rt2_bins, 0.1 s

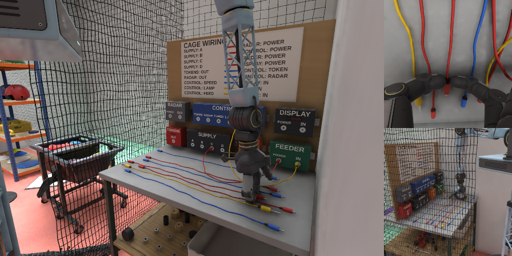R 672 27 4, 14 -8 -99, 81 59 7, 7, tips 0 -16 157, 30 125 157, 0 14 160, -30 125 156. Base. Camera 228 -478 390, 38 90 -22, 92 -39 0

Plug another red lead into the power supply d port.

0 128 128 128 128 128 128 254 128 129 128 128 128 128 128 127 128 128 128 128 128 128 128
